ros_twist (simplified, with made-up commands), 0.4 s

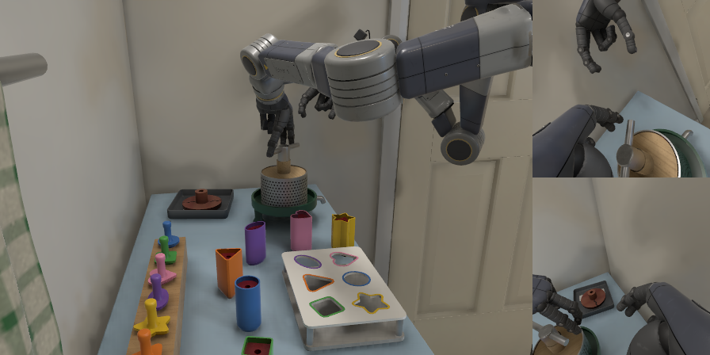R 456 -242 237, 32 59 -74, 88 -48 -1, 70, tips 15 5 125, 24 89 126, 7 89 125, -10 40 65, -21 39 60. L 529 -104 183, 0 0 -100, 6 100 0, 96, tips -1 14 119, 27 -107 124, 7 -104 125, -10 -40 66, -22 -39 60. Base. Camera 403 869 444, 16 -93 -32, -99 -16 -2

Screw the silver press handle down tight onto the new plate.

right_twist: {linear: {x: -0.001, y: -0.002, z: 0.000}, angular: {x: 0.00, y: 0.00, z: 0.00}}
right_gripper: {position: 0.070}
right_thumb: {thumb_x: 0.000, thumb_y: 0.000, thumb_z: 0.000}
right_index: {index_x: 0.000, index_y: 0.000, index_z: 0.000}
right_middle: {middle_x: 0.000, middle_y: 0.000, middle_z: 0.000}
right_ring: {ring_x: 0.000, ring_y: 0.000, ring_z: 0.000}
right_little: {little_x: 0.000, little_y: 0.000, little_z: 0.000}
left_twist: {linear: {x: -0.030, y: 0.062, z: 0.131}, angular: {x: -0.20, y: -0.18, z: 0.35}}
left_gripper: {position: 0.096}
left_thumb: {thumb_x: 0.033, thumb_y: -0.012, thumb_z: 0.013}
left_index: {index_x: -0.002, index_y: 0.003, index_z: 0.002}
left_middle: {middle_x: 0.000, middle_y: 0.000, middle_z: 0.000}
left_ring: {ring_x: 0.000, ring_y: 0.000, ring_z: 0.000}
left_little: {little_x: 0.000, little_y: 0.000, little_z: 0.000}
cmd_vel: {linear: {x: 0.000, y: 0.000}, angular: {z: 0.000}}
